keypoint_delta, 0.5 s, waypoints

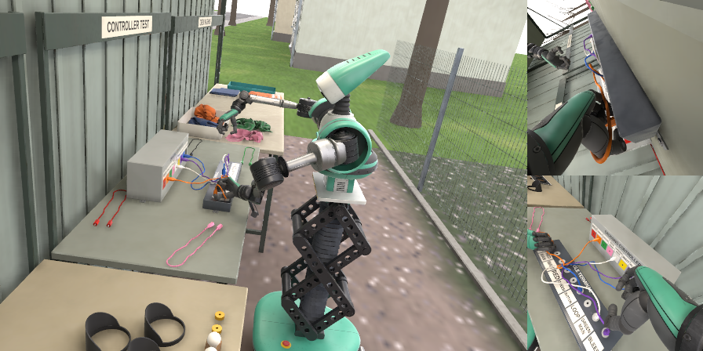R -103 611 2058, 14 96 -25, -88 1 -47, 16, tips 17 25 107, 17 68 108, 6 44 75, -10 41 66, -21 39 60. L -121 763 1674, -96 27 -4, 6 8 -99, 15, tips 18 -25 107, 17 -67 108, 7 -43 74, -10 -41 64, -21 -39 58. Base. Camera 1646, 5 36 93, 99 -13 0

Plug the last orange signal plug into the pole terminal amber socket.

R500500499496500499504500503t499500500i500500501m500500501r500500500l500500499 L513498499499498509500500490t500493498i501505498m500500495r500501496l501499497 B500500500
